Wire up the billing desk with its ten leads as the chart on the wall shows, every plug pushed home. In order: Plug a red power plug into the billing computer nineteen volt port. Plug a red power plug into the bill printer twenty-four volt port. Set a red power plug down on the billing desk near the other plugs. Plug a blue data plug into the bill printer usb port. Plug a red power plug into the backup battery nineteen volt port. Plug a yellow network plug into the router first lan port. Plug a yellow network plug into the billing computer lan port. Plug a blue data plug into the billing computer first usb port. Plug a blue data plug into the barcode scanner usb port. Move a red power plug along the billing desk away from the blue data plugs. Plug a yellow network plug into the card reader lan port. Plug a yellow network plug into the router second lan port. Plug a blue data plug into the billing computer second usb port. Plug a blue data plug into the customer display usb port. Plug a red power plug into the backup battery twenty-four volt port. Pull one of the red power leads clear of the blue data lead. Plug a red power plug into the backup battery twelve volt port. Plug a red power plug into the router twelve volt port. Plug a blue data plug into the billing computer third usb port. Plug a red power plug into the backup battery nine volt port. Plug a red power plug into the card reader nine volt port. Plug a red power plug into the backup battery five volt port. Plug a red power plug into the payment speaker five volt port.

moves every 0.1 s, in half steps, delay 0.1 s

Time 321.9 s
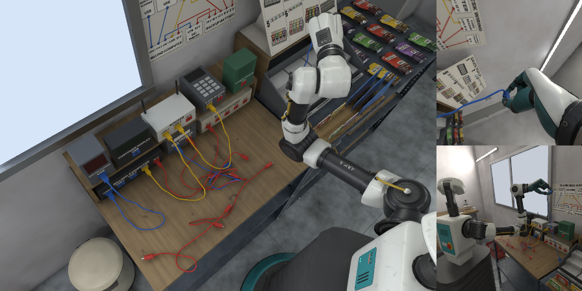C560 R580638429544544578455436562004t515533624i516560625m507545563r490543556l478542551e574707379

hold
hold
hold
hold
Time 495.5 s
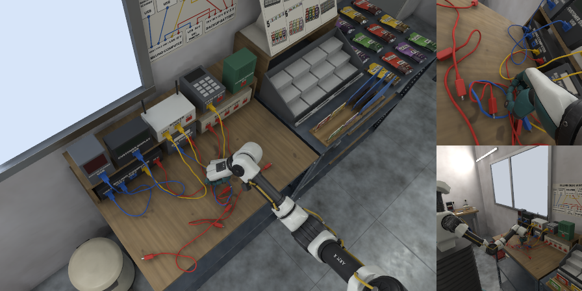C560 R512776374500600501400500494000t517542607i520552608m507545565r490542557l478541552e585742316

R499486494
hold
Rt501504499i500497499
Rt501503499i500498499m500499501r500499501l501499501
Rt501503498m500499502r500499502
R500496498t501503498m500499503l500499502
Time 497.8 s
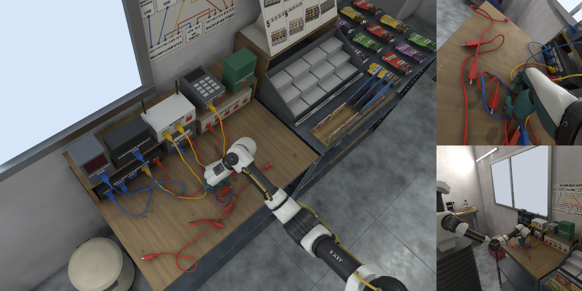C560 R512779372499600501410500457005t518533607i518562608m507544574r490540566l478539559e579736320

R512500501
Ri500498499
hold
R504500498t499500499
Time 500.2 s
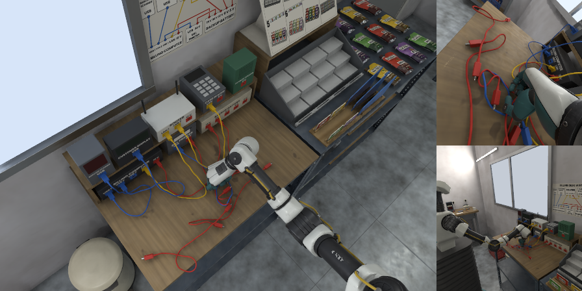C560 R514779373499600501410500457004t517533607i518561608m507544574r490540566l479539560e580736321

R499456494
R503446492502504500500
R511442487504516500500
R516448482506526499500
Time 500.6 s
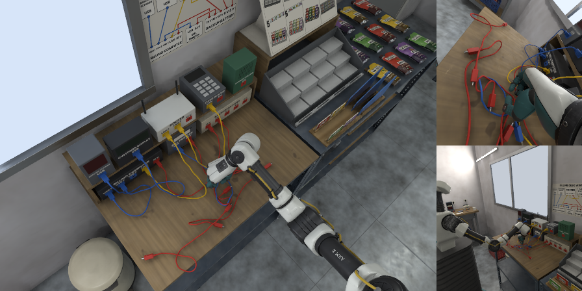C560 R514771372500600502409500459004t517533607i518561607m507544574r490540566l479539560e581736321

R518458480506534499500
R517466484506538499500
R513472487506538499500
R511474487508538501500
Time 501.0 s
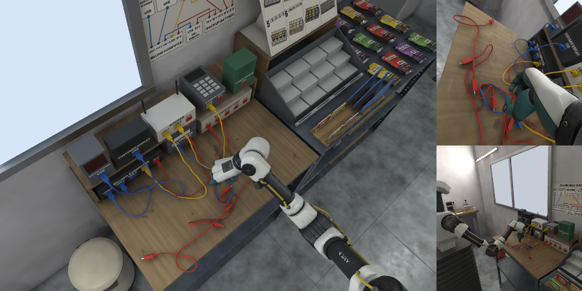C560 R518763369501600506401502486004t517533607i518561607m507544574r490540566l479539560e593742318

R513476487508538501500
R513476487508538499500
R513478489508538499500
R511478489508538499500
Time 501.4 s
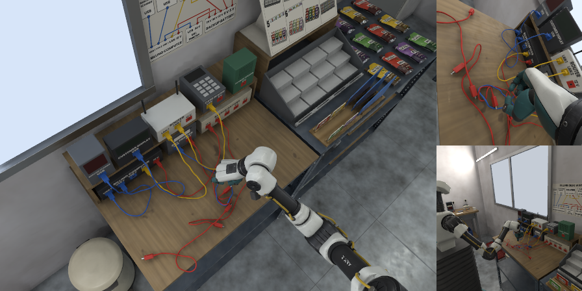C560 R521759367503599511400502510004t517533607i518561607m507544574r490540566l479539560e596745315

R511480489506536499500
R511480489506534499500
R511482489506530499500
R509482491506524497500
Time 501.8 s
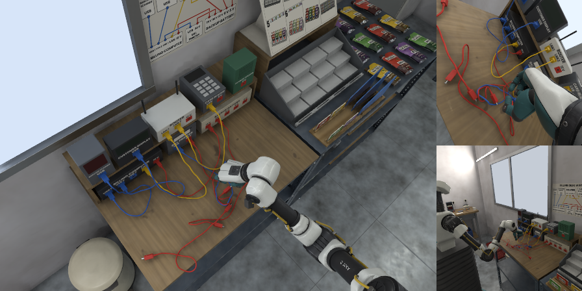C560 R523755366506599514406501534004t517533607i518561607m507544574r490540566l479539560e595749310

R509482491504518498500
R507482491502516500500
R505488493
hold
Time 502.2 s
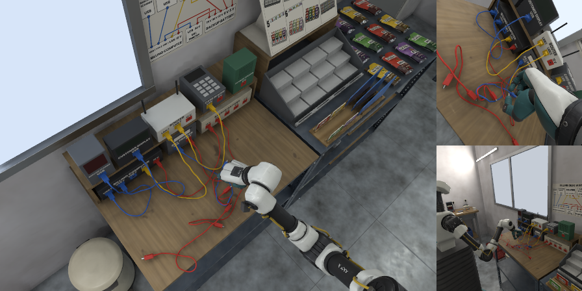C560 R525752364508599515412500547004t517533607i518561607m507544574r490540566l479539560e593751307

R502496498502500498500
hold
hold
hold
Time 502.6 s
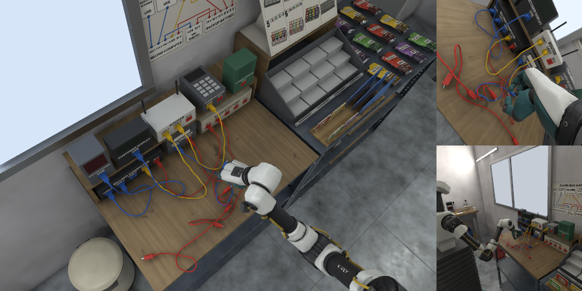C560 R525752364509598516412501547004t517533607i518561607m507544574r490540566l479539560e592751306

Rt501499501i500502503
Rt501493508i498510512
Rt501479516i497527517
Rt499466516i498536513
Rt498464509i499531505
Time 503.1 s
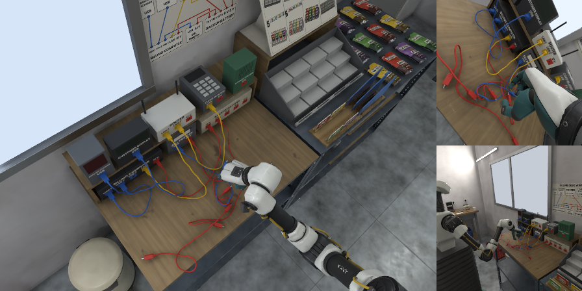C560 R525752364509598516412501547037t518514622i515587625m507544574r490540566l479539560e592751306

hold
Rt498488498i500508498
Rt499495499
hold
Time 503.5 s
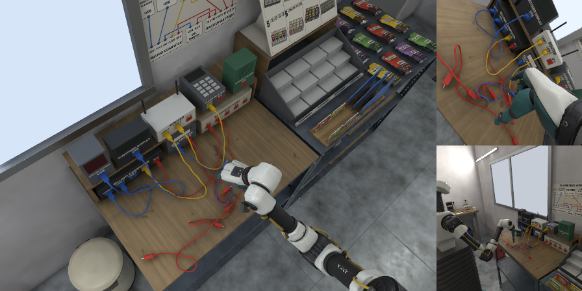C560 R525752364509598516412501547069t516490624i515604624m507544574r490540566l479539560e592751306

hold
hold
Rt500516501i500482502
hold
Rt500514501i500484501
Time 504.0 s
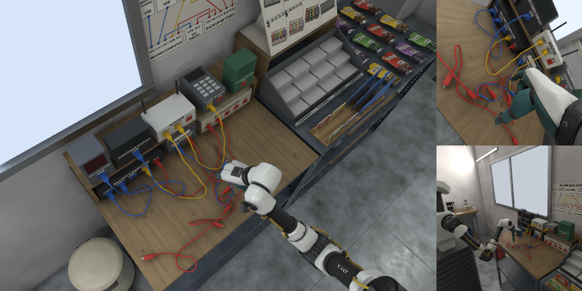C560 R525752364509598516412501547053t515500625i515592625m507544574r490540566l479539560e592751306

Rt500512500i500488500
Rt500514500i500488500
Rt500513500i500488500
Rt500511500i500488500
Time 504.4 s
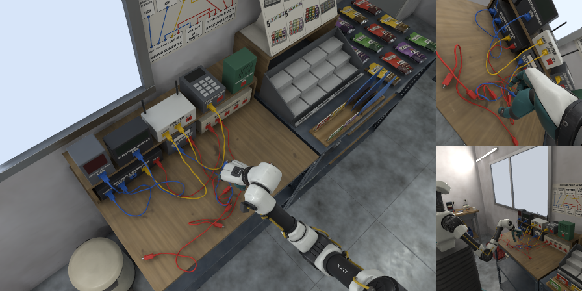C560 R525752364509598516412501547034t515513625i515579625m507544574r490540566l479539560e592751306

Rt500509500i500488500
Rt500509500i500489500
Rt500510500i500494500
Rt500503499i500495499
